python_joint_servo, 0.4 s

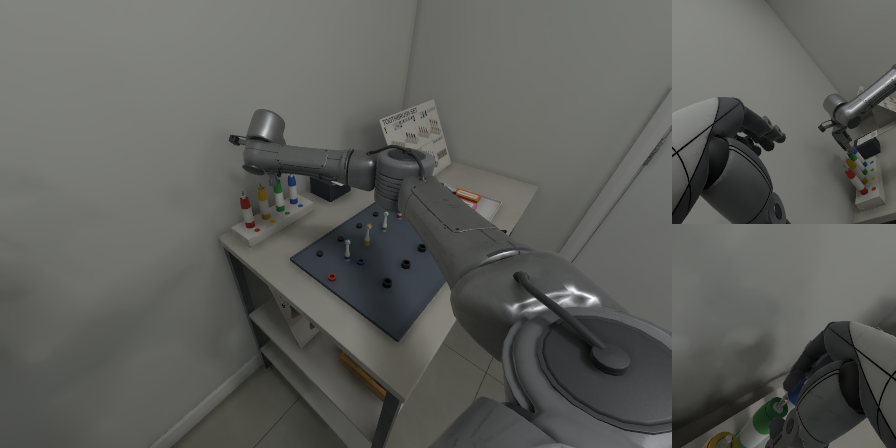R joints 76 43 -68 68 46 -77 89, 871 -293 148, 13 7 -99, 74 -67 5, 16, tips 16 28 122, 17 74 123, 7 47 78, -11 43 70. L joints 42 31 24 133 80 -93 4, 561 226 369, 42 -51 -75, -44 61 -66, 104, tips 9 10 133, 25 -112 135, 6 -113 135, -11 -113 131. Torso joints 679. Base. Head -32 37. Camera 131 -46 551, 67 -42 -61, -53 -85 0
right.servo_j([1.329, 0.755, -1.188, 1.191, 0.808, -1.348, 1.552])
right.gripper.move(0.016)
right.move_thumb(0.016, 0.028, 0.122)
right.move_index(0.017, 0.074, 0.123)
right.move_middle(0.007, 0.047, 0.078)
right.move_ring(-0.011, 0.043, 0.070)
left.servo_j([0.736, 0.543, 0.412, 2.323, 1.389, -1.628, 0.069])
left.gripper.move(0.104)
left.move_thumb(0.009, 0.010, 0.133)
left.move_index(0.025, -0.112, 0.135)
left.move_middle(0.006, -0.113, 0.135)
left.move_ring(-0.011, -0.113, 0.131)
torso.move(0.679)
base.move(0.000, 0.000, 0.000)
head.move(-0.560, 0.647)

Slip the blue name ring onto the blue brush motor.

right.servo_j([1.290, 0.896, -1.159, 1.474, 0.814, -1.511, 1.696])
right.gripper.move(0.017)
right.move_thumb(0.016, 0.027, 0.122)
right.move_middle(0.007, 0.047, 0.080)
right.move_ring(-0.011, 0.043, 0.071)
left.servo_j([0.735, 0.542, 0.412, 2.324, 1.388, -1.628, 0.069])
head.move(-0.559, 0.647)
